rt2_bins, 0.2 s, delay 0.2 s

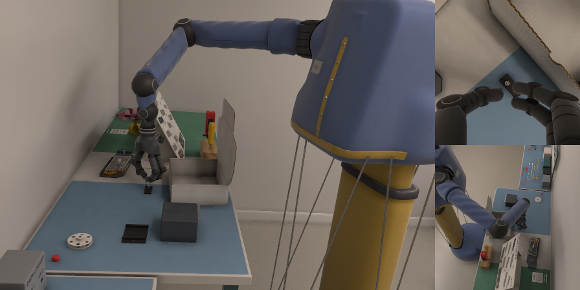R 665 -296 46, -2 2 -100, -57 82 3, 14, tips 0 -19 159, 15 18 160, -15 18 160. Camera 839 1090 666, -29 -90 -32, -96 28 8

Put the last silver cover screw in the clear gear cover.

0 127 128 123 128 128 128 231 128 128 128 128 128 128 128 128 128
